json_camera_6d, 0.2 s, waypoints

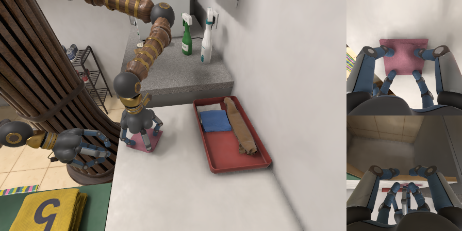R -297 155 681, 70 34 63, 30 -94 18, 43, tips 0 -31 179, 32 0 179, 0 31 179, -31 0 179. L -129 96 705, 5 67 74, 90 -35 25, 80, tips 0 49 179, 49 0 179, 0 -50 179, -50 0 179. Base. Camera 1419, -5 -68 -74
{"right": {"position": [-0.297, 0.155, 0.681], "rotation": [-0.654, -0.064, 0.754, 0.298, -0.938, 0.179], "gripper": 0.043, "thumb": [0.000, -0.031, 0.179], "index": [0.032, 0.000, 0.179], "middle": [0.000, 0.031, 0.179], "ring": [-0.031, 0.000, 0.179]}, "left": {"position": [-0.129, 0.096, 0.705], "rotation": [-0.427, -0.653, 0.626, 0.903, -0.347, 0.254], "gripper": 0.080, "thumb": [0.000, 0.049, 0.179], "index": [0.049, 0.000, 0.179], "middle": [0.000, -0.050, 0.179], "ring": [-0.050, 0.000, 0.179]}, "base": [0.000, 0.000, 0.000]}

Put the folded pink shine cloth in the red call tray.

{"right": {"position": [-0.297, 0.155, 0.681], "rotation": [-0.654, -0.064, 0.754, 0.298, -0.938, 0.179], "gripper": 0.043, "thumb": [0.000, -0.031, 0.179], "index": [0.032, 0.000, 0.179], "middle": [0.000, 0.032, 0.179], "ring": [-0.031, 0.000, 0.179]}, "left": {"position": [-0.131, 0.100, 0.706], "rotation": [-0.549, -0.604, 0.578, 0.834, -0.438, 0.335], "gripper": 0.081, "thumb": [0.000, 0.049, 0.179], "index": [0.051, -0.001, 0.180], "middle": [0.001, -0.052, 0.179], "ring": [-0.054, 0.002, 0.180]}, "base": [0.000, 0.000, 0.000]}
